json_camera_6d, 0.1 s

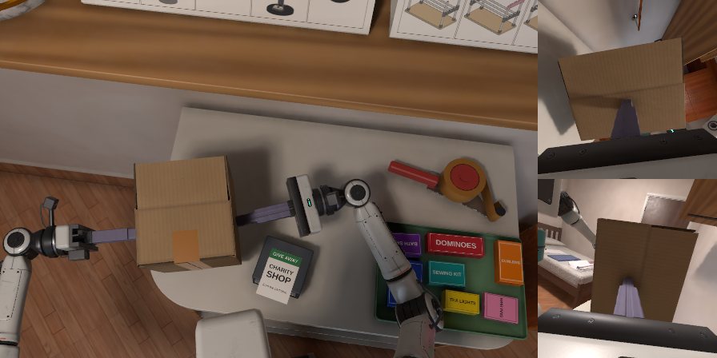R -60 92 1088, -97 23 -7, -24 -95 21, 0. L -270 117 1074, 99 -9 5, 3 -22 -97, 0. Base. Camera 1239, 1 -38 -92
{"right": {"position": [-0.060, 0.092, 1.088], "rotation": [0.019, -0.221, -0.975, -0.241, -0.948, 0.210], "gripper": 0.000}, "left": {"position": [-0.270, 0.117, 1.074], "rotation": [-0.100, -0.971, 0.217, 0.030, -0.221, -0.975], "gripper": 0.000}, "base": [0.000, 0.000, 0.000]}

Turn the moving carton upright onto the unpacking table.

{"right": {"position": [-0.063, 0.095, 1.088], "rotation": [0.048, 0.061, -0.997, -0.399, -0.914, -0.075], "gripper": 0.000}, "left": {"position": [-0.264, 0.115, 1.079], "rotation": [0.056, -0.997, -0.059, 0.056, 0.063, -0.996], "gripper": 0.000}, "base": [0.000, 0.000, 0.000]}
